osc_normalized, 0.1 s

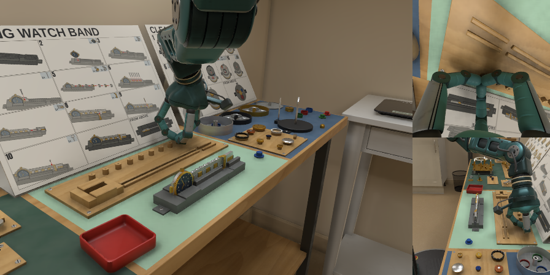R 349 -485 12, 21 3 -98, 37 92 11, 1, tips 0 -9 137, 8 4 137, -8 4 137. Base. Camera 88 206 295, 25 -90 -35, -96 -28 3

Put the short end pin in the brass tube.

[0.000, 0.000, 0.000, 0.000, 0.000, 0.000, 0.85, 0.000, 0.000, 0.000, 0.000, 0.000, 0.000, 0.000, 0.000, 0.000, 0.000, 0.000, 0.000]
